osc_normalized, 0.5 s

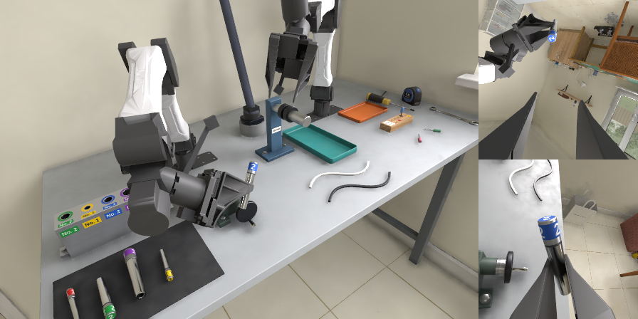R 441 -297 153, 27 76 -59, 86 9 50, 16. L 358 -139 278, 62 -71 -34, 69 70 -19, 50. Camera 819 -505 498, -74 39 -54, 52 85 -9

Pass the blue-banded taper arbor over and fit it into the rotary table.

[-0.244, 0.212, 0.181, 0.447, 0.153, -0.245, 0.84, -0.077, -0.307, -0.302, -0.150, -0.331, -0.170, -0.35]
